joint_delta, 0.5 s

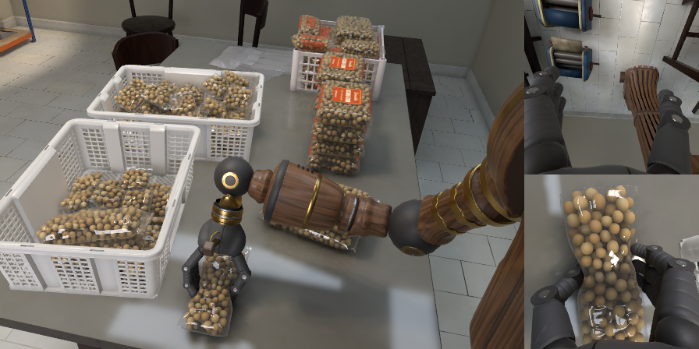R joints 12 30 87 54 -95 1, 526 -343 25, 7 41 -91, 100 0 8, 56, tips 0 -40 145, 23 33 146, 0 34 146, -23 33 146. L joints -13 139 122 129 -54 115, 436 370 346, 0 0 -100, 0 -100 0, 126, tips 0 76 145, 23 -74 147, 0 -74 147, -23 -74 147. Torso joints 753. Camera 341 222 728, 14 -80 -58, -98 -20 4

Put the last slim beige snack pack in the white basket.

R498501502501501502475t500509500i500492500m500492500r500492500 L499502498502501497500
